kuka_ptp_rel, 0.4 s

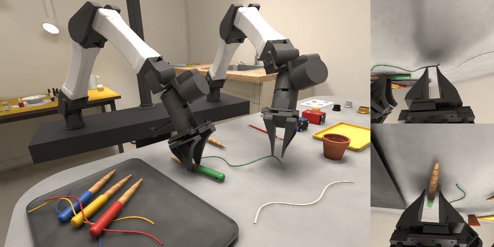R joints 37 37 96 17 97 11, 455 -20 15, 47 20 -86, -40 92 0, 34. L joints 9 42 82 29 64 -41, 558 177 41, 34 -49 -81, 82 57 0, 20. Camera 899 -231 312, -86 38 -34, 43 90 -6

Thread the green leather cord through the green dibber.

R: PTP_REL {A1 0.00, A2 -0.11, A3 -0.71, A4 0.97, A5 0.00, A6 0.17}
